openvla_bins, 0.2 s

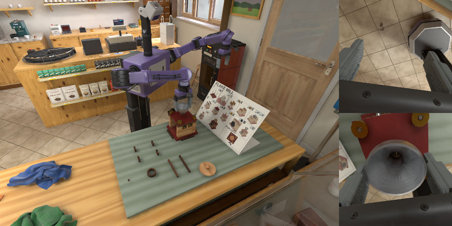R 83 -37 1067, 1 81 59, -91 25 -34, 83. L 407 -371 1336, 1 81 59, -77 38 -51, 94. Base. Camera 816, -1 -81 -59

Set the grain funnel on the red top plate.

128 132 131 128 128 128 198 128 128 128 128 128 128 255 128 128 128
